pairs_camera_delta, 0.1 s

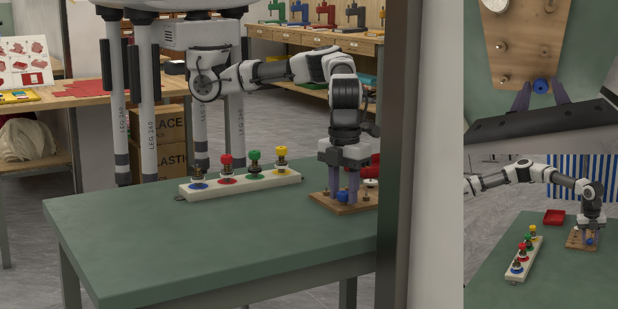R 244 88 1399, 3 97 26, 67 17 -72, 39. Base. Camera 500, -3 -96 -27

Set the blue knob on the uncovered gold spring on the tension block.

position x=+0 y=+0 z=+0 grip=-24 | base forward=+0 left=+0 turn_left=+0.0
